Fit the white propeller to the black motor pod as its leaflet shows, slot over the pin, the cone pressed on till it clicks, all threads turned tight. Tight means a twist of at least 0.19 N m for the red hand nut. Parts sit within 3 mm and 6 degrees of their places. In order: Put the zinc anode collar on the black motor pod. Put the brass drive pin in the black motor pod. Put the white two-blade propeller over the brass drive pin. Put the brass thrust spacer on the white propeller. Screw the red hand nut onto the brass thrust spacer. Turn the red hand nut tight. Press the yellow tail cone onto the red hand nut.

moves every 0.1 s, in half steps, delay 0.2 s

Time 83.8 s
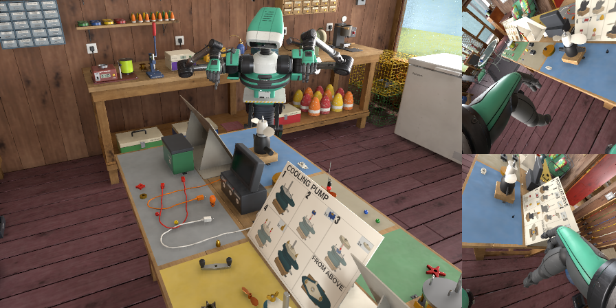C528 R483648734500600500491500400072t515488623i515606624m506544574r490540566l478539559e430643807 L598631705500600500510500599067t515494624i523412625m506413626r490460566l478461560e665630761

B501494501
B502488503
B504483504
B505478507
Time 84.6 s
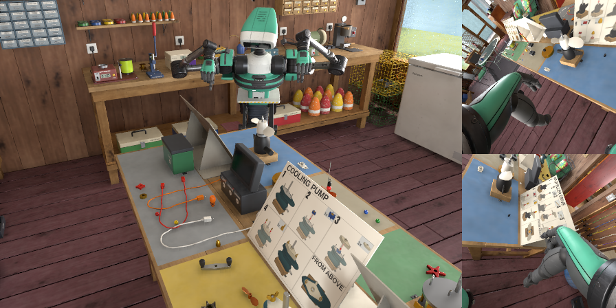C528 R475648731500600500493500400072t515488623i515606624m506544574r490540566l478539559e420643803 L592631704500600500508500600067t515494624i523412625m506413626r490460566l478461560e656630763

B510456513
B511452514
B512448515
B513445517
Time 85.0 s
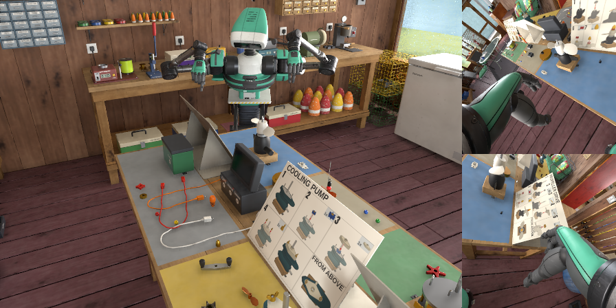C528 R461648725500600500497500400072t515488623i515606624m506544574r490540566l478539559e406643796 L578631703500600500504500600067t515494624i523412625m506413626r490460566l478461560e642630763

B514441518
B515438518
B516435519
B516432520
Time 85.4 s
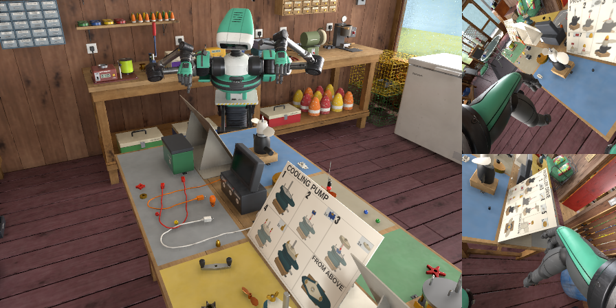C528 R443648718500600500501500400072t515488623i515606624m506544574r490540566l478539559e385643786 L561631701500600500499500600067t515494624i523412625m506413626r490460566l478461560e623630764

B517430521
B517428521
B518426522
B518424523
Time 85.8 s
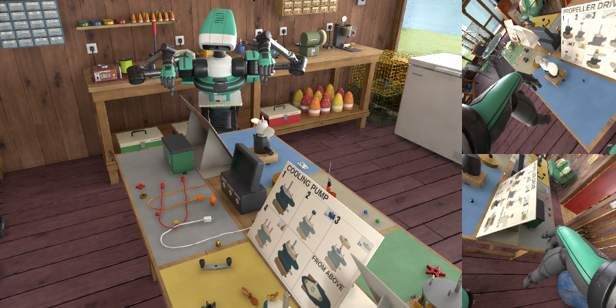C528 R421648707500600500507500400072t515488623i515606624m506544574r490540566l478539559e360643772 L540631697500600500494500600067t515494624i523412625m506413626r490460566l478461560e599630764

B519424523
B519423523
B519422523
B519421523
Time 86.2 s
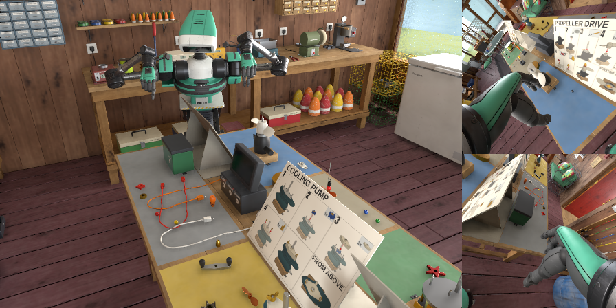C528 R398648694500600500513500401072t515488623i515606624m506544574r490540566l478539559e334643755 L518631692500600500487500599067t515494624i523412625m506413626r490460566l478461560e572630762

B519421523
B519421523
B518422523
B518423523
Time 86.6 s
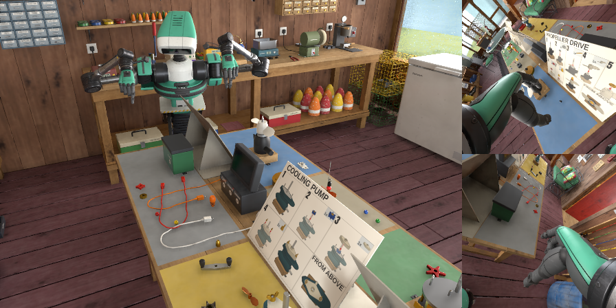C528 R375648678500600500520500402072t515488623i515606624m506544574r490540566l478539559e307643736 L494631684500600500481500598067t515494624i523412625m506413626r490460566l478461560e544630758

B518425523
B518426522
B518428521
B517429521
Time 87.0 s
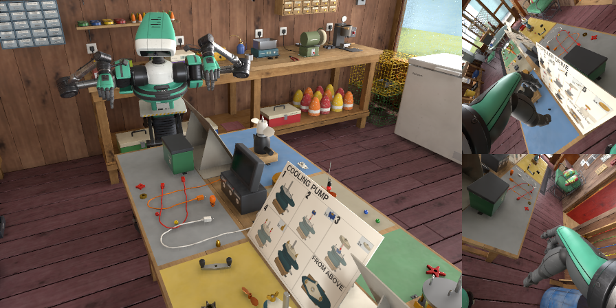C528 R354648662500600500526500404072t515488623i515606624m506544574r490540566l478539559e282643715 L473631676500600500475500597067t515494624i523412625m506413626r490460566l478461560e517630752

B516432521
B515434520
B515438518
B514441517
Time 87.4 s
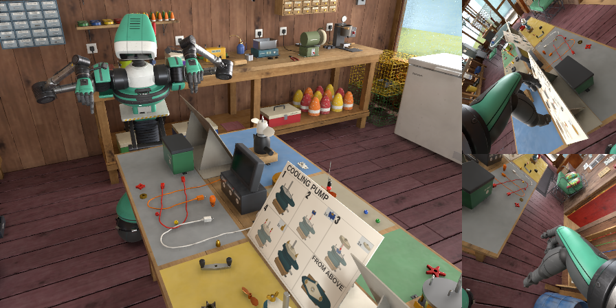C528 R335648646500600500532500405072t515488623i515606624m506544574r490540566l478539559e260643694 L453631666500600500469500595067t515494624i523412625m506413626r490460566l478461560e493630746

B513444516
B512447516
B512451515
B511455513
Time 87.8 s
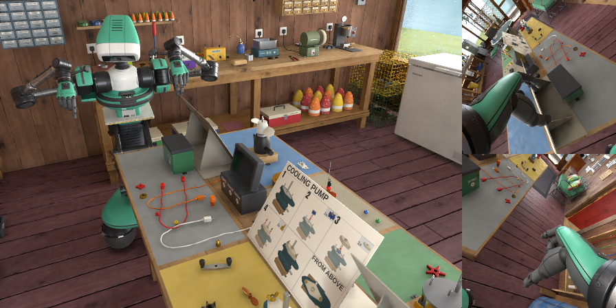C528 R322648633500600500536500407072t515488623i515606624m506544574r490540566l478539559e242643676 L439631659500600500465500594067t515494624i523412625m506413626r490460566l478461560e473630739

B510459512
B508464511
B507469510
B506473508
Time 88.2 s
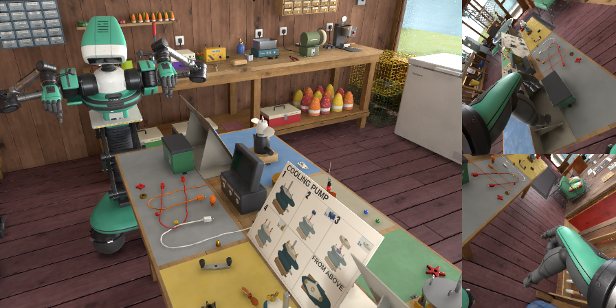C528 R310648620500600500540500408072t515488623i515606624m506544574r490540566l478539559e230643661 L425631651500600500461500592067t515494624i523412625m506413626r490460566l478461560e457630733

B505477506
B504482505
B503487504
B502492503
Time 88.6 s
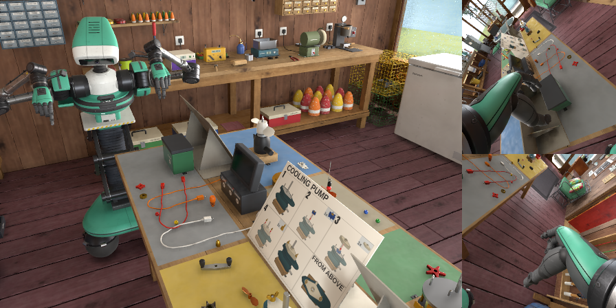C528 R304648614500600500542500409072t515488623i515606624m506544574r490540566l478539559e222643651 L419631647500600500459500591067t515494624i523412625m506413626r490460566l478461560e448630729

hold
B500497504
B500494510
B500488518
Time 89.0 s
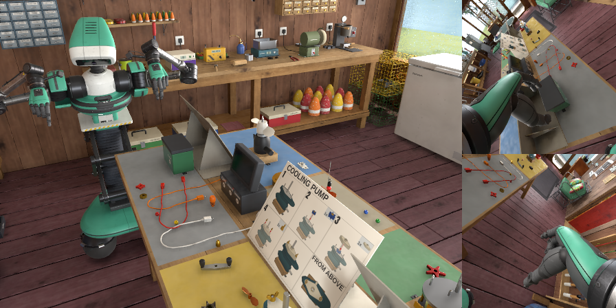C528 R302648612500600500542500409072t515488623i515606624m506544574r490540566l478539559e220643648 L417631645500600500458500591067t515494624i523412625m506413626r490460566l478461560e445630728

B500484524
B501479532
B501475539
B501470546
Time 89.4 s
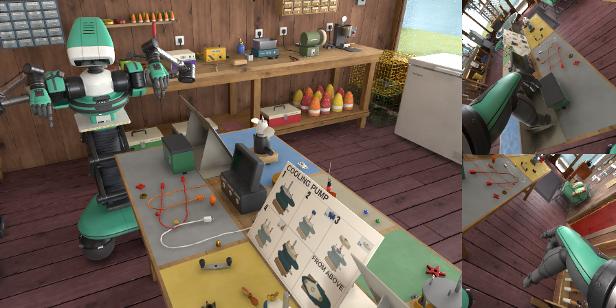C528 R305648609500600500547500412072t515488623i515606624m506544574r490540566l478539559e220643642 L417631649500600500453500588067t515494624i523412625m506413626r490460566l478461560e441630732

B501466551
B502461558
B502457563
B503454569
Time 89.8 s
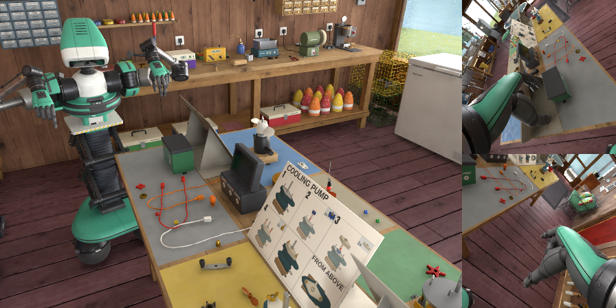C528 R311648603500600500559500419072t515488623i515606624m506544574r490540566l478539559e222643625 L417631657500600500442500581067t515494624i523412625m506413626r490460566l478461560e431630741

B504452573
B504449578
B504447581
B504444584
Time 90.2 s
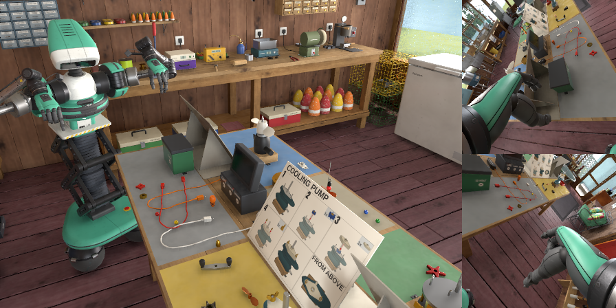C528 R319648595500600500572500430072t515488623i515606624m506544574r490540566l478539559e229643600 L414631667500600500429500570067t515494624i523412625m506413626r490460566l478461560e412630753

B504443586
B504441589
B505441590
B505440591
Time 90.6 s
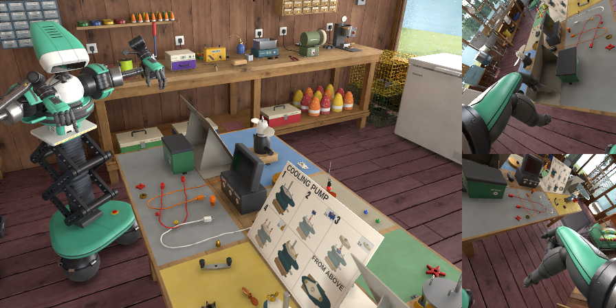C528 R334648587500600500587500451072t515488623i515606624m506544574r490540566l478539559e244643571 L407631681500600500413500549067t515494624i523412625m506413626r490460566l478461560e386630763

B505440591
B505440591
B505441589
B505442587
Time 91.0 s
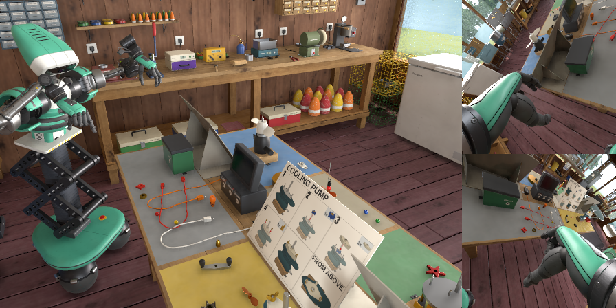C528 R351648583500600500597500475072t515488623i515606624m506544574r490540566l478539559e267643545 L398631693500600500403500525067t515494624i523412625m506413626r490460566l478461560e356630767

B504443585
B504445583
B504448579
B504451575
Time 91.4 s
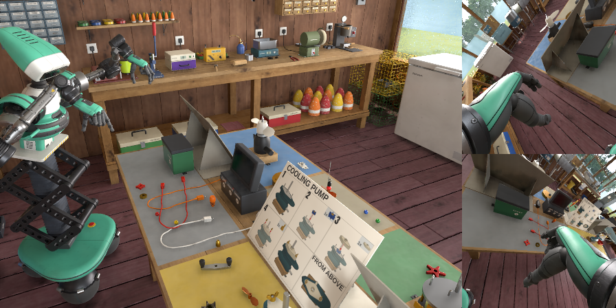C528 R367648583500600500600500500072t515488623i515606624m506544574r490540566l478539559e295643526 L386631701500600500400500501067t515494624i523412625m506413626r490460566l478461560e327630763

B503454570
B502456566
B502460560
B502464555
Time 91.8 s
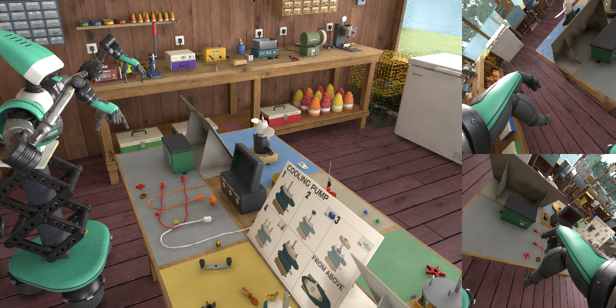C528 R381648587500600500598500520072t515488623i515606624m506544574r490540566l478539559e323643516 L374631706500600500402500480067t515494624i523412625m506413626r490460566l478461560e303630754

B502468548
B501472542
B501477535
B500482528
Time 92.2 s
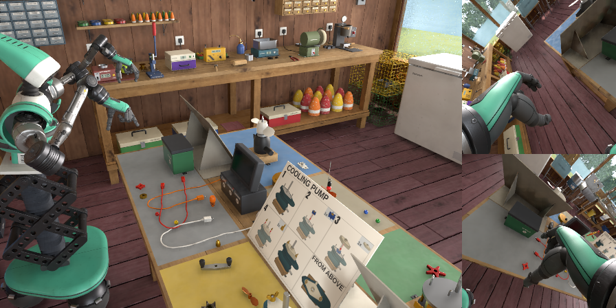C528 R390648591500600500594500535072t515488623i515606624m506544574r490540566l478539559e345643512 L366631708500600500406500466067t515494624i523412625m506413626r490460566l478461560e287630744

B500486520
B500491513
hold
B499495502
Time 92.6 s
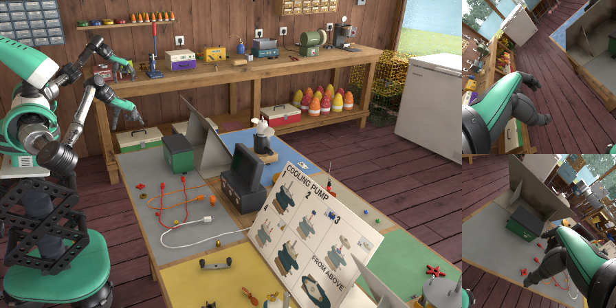C528 R394648593500600500591500542072t515488623i515606624m506544574r490540566l478539559e356643511 L361631708500600500409500459067t515494624i523412625m506413626r490460566l478461560e280630737

B496488500
B493478500
B490470499
B487461499
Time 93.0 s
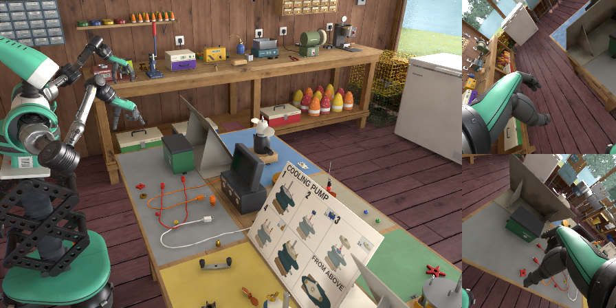C528 R394648592500600500591500542072t515488623i515606624m506544574r490540566l478539559e358643509 L361632707500600500409500458067t515494624i523412625m506413626r490460566l478461560e279630735

B485455500
B484451500
B483449500
B483448500
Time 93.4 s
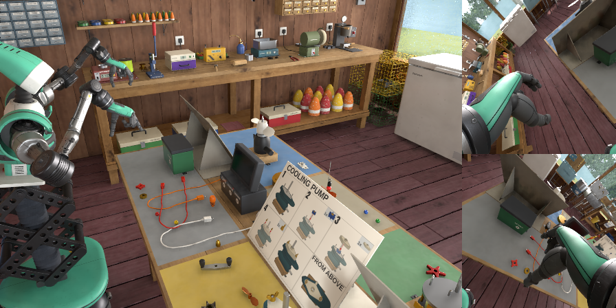C528 R396648574500600500591500542072t515488623i515606624m506544574r490540566l478539559e360643494 L363631689500600500409500458067t515494624i523412625m506413626r490460566l478461560e281630719

B484450500
B485454500
B486459500
B489466500
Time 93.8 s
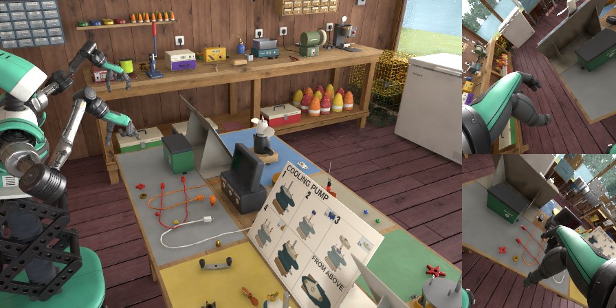C528 R399648552500600500591500542072t515488623i515606624m506544574r490540566l478539559e362643472 L366631667500600500409500459067t515494624i523412625m506413626r490460566l478461560e283630698

B492475500
B495484500
hold
hold
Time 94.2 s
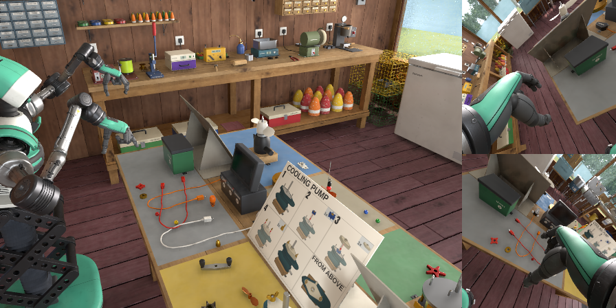C528 R400648539500600501591500542072t515488623i515606624m506544574r490540566l478539559e364643457 L367631654500600501409500459067t515494624i523412625m506413626r490460566l478461560e285630683

hold
hold
hold
R502524504500494500500t500501500i500499500
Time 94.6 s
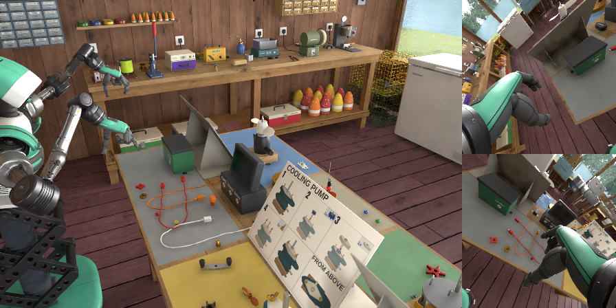C528 R400648539500600500591500542072t515488623i515606624m506544574r490540566l478539559e364643455 L367632653500600500409500458067t515494624i523412625m506413626r490460566l478461560e285630681

R505552514500490500500t500506502i500494502
R510582523500484500500t500511501i500489501
R513598529500480500500t500514500i500485498
R513610531500476500500t500511497i500489495
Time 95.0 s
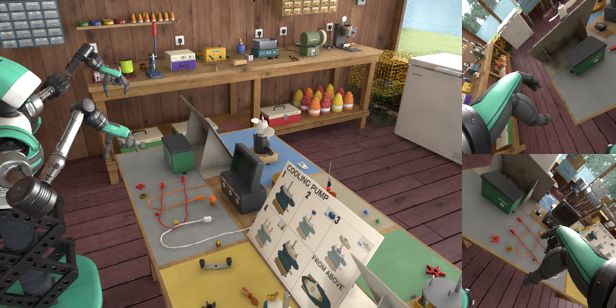C528 R401655540500600500589500546066t515491624i515602625m506544574r490540566l478539559e363644454 L367631653500600500409500459067t515494624i523412625m506413626r490460566l478461560e285630681

R513614529500476500500t500509493i500490488
R513614529502476498500t500511486i501488485
R513612529502476498500t501510485i501489488
R510606527502478498500t500508490i500497494
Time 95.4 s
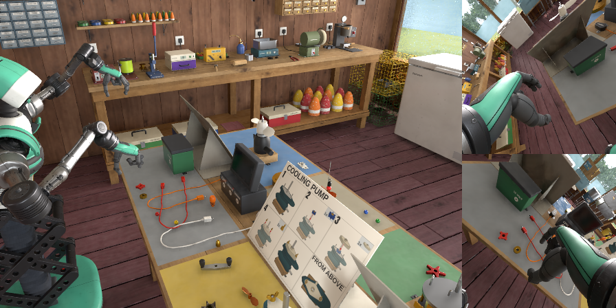C528 R404677546499600499580501560040t516508619i515583616m506544574r490540566l478539559e360646452 L367631653500600500409500458067t515494624i523412625m506413626r490460566l478461560e285630681

R508594523500480500500i500498499
R507568515500486500500t500503498
R505544508502492498500t500502499i500496499
R500524502502496498500i500499500
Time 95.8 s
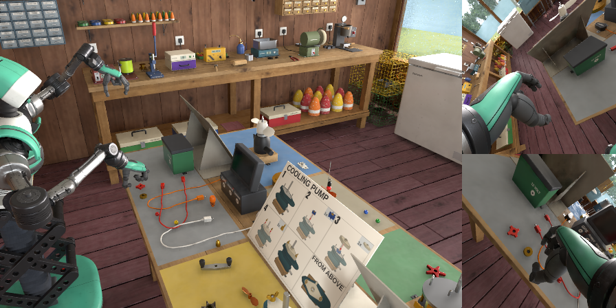C528 R406697551499600499570501571027t516518607i516575607m506544574r490540566l478539559e360652453 L367631653500600500409500458067t515494624i523412625m506413626r490460566l478461560e285630681

R498514500500496500500i500501500
R500506500500498500500
hold
hold
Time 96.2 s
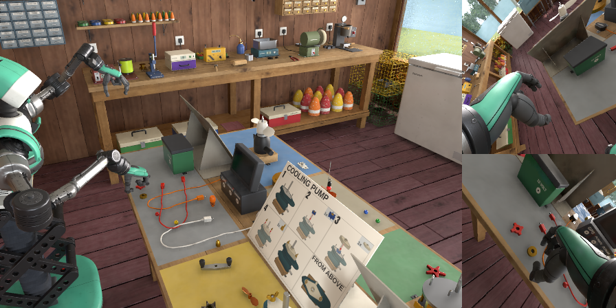C528 R406702552500600500567500574024t516519606i516574607m506544574r490540566l478539559e360654454 L367631653500600500409500459067t515494624i523412625m506413626r490460566l478461560e285630681

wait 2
R507514507
R515530513
R517544515
R515546513
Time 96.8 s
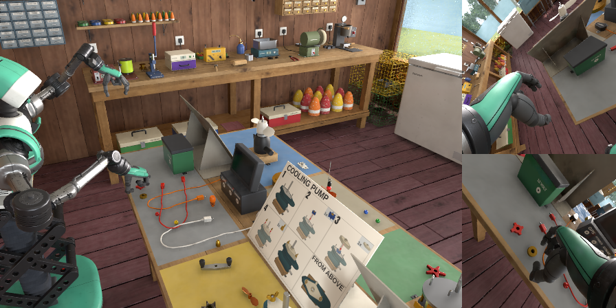C528 R407703552500600500568500574025t516519606i516575607m506544574r490540566l478539559e360655454 L367631653500600500409500459067t515494624i523412625m506413626r490460566l478461560e285630681

R509536509e507512509
R502524504
R500512500
R500510500
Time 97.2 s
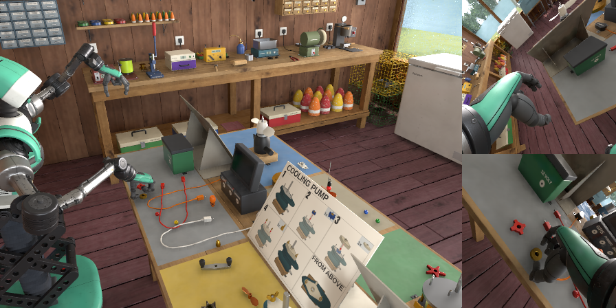C528 R410712555500600500568500574025t516519606i516575607m506544574r490540566l478539559e362660457 L367631653500600500409500458067t515494624i523412625m506413626r490460566l478461560e285630681

hold
hold
hold
Rt501502500i500497500
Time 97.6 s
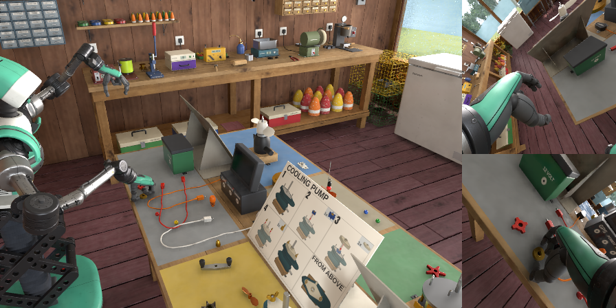C528 R410714555500600500568500574025t516519606i516575607m506544574r490540566l478539559e363660457 L367631653500600500409500458067t515494624i523412625m506413626r490460566l478461560e285630681

Rt501504500i500495500
hold
Ri500495500
Ri500495500
Rt500503500i500495500
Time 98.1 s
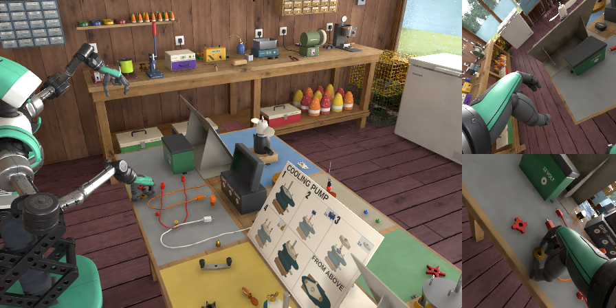C528 R410714555500600500568500574019t517523606i517570607m506544574r490540566l478539559e363660457 L367631653500600500409500459067t515494624i523412625m506413626r490460566l478461560e285630681

Ri500495500
Rt500499500i500499500
Rt500502499i500497498m500500499r500500499
Rt501505498i501495497m500500497r500500497l501501498
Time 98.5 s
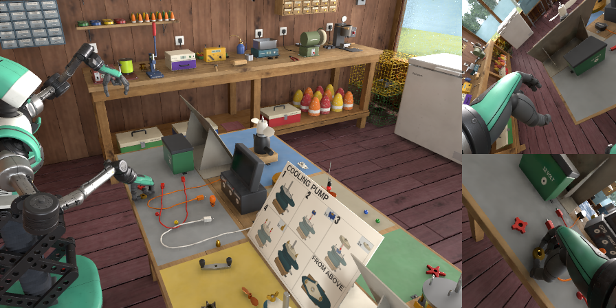C528 R410714555500600500568500574015t517525606i517566608m506543574r490540566l478539559e363660457 L367631653500600500409500459067t515494624i523412625m506413626r490460566l478461560e285630681

Rt501508498i501493497m500500497l501501497
Rt500506498m500500497r500500497
Rt500507498i501491497m500500497r500500497l501500498
Rm500500497r500500497l500500498
